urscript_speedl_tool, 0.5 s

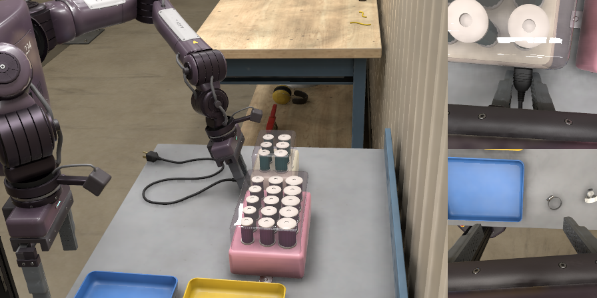R -270 524 659, 0 100 0, -6 0 -100, 110. L -10 735 1212, 30 95 -6, -19 0 -98, 23. Camera 767, -4 47 88, 100 7 0

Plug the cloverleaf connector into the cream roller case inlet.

speedl(in_tool([0.001, 0.000, 0.000, 0.00, 0.00, 0.00]), a=5) # right
rq_move(0) # right
speedl(in_tool([-0.001, 0.000, 0.000, 0.00, 0.00, 0.00]), a=5) # left
rq_move(254) # left
